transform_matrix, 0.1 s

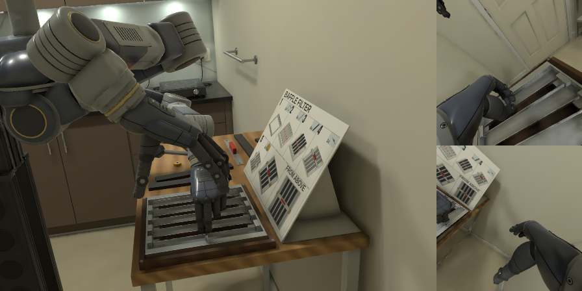R 330 -473 1136, 0 0 -100, 100 0 0, 96, tips 15 -12 123, 21 106 124, 4 106 125, -13 107 122, -28 104 102. L 382 -219 904, 1 -8 -100, 3 100 -8, 2, tips 15 -39 124, 23 -56 125, 7 -55 125, -10 -43 56, -22 -42 51. Base. Camera 317 -968 1370, 14 93 -34, 98 -17 -7
right matrix: 0.000 1.000 -0.003 0.330 1.000 0.000 0.000 -0.473 0.000 -0.003 -1.000 1.136; gripper: 0.096; thumb: 0.015 -0.012 0.123; index: 0.021 0.106 0.124; middle: 0.004 0.106 0.125; ring: -0.013 0.107 0.122; little: -0.028 0.104 0.102
left matrix: -0.999 0.032 0.011 0.382 0.031 0.996 -0.082 -0.219 -0.013 -0.081 -0.997 0.904; gripper: 0.002; thumb: 0.015 -0.039 0.124; index: 0.023 -0.056 0.125; middle: 0.007 -0.055 0.125; ring: -0.010 -0.043 0.056; little: -0.022 -0.042 0.051
base: 0.000 0.000 0.000

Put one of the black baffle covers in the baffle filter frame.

right matrix: 0.000 1.000 -0.003 0.329 1.000 0.000 -0.002 -0.473 -0.002 -0.003 -1.000 1.136
left matrix: -0.999 0.032 0.010 0.382 0.031 0.996 -0.081 -0.220 -0.013 -0.081 -0.997 0.910; gripper: 0.004; thumb: 0.015 -0.038 0.124; index: 0.024 -0.056 0.125; middle: 0.007 -0.056 0.125; ring: -0.010 -0.042 0.060; little: -0.021 -0.040 0.055
